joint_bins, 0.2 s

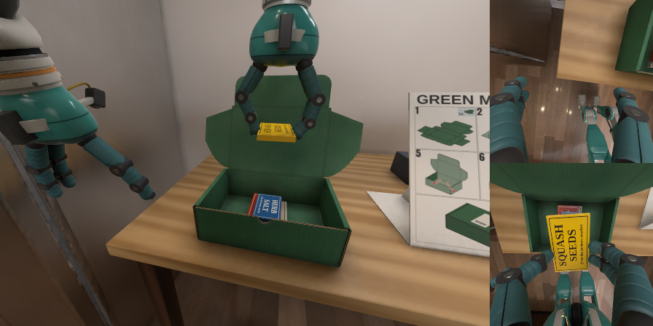R joints 103 33 -75 82 -85 89 -19, 489 1 215, 5 0 -100, -1 -100 0, 52, tips 0 -36 145, 12 33 147, -12 33 146. L joints 62 79 -54 129 -106 81 -24, 402 266 130, 23 0 -97, 1 -100 0, 126, tips 0 75 145, 12 -74 146, -12 -74 146. Torso joints 480. Base. Head 8 23. Camera 200 13 271, 91 13 -39, 14 -99 0

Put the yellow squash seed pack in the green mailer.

128 129 128 129 128 128 128 75 128 128 128 128 128 128 128 128 128 128 128 128 129 128 129 129 255 128 128 128 128 128 128 128 128 128 128 129 144 122 128 128
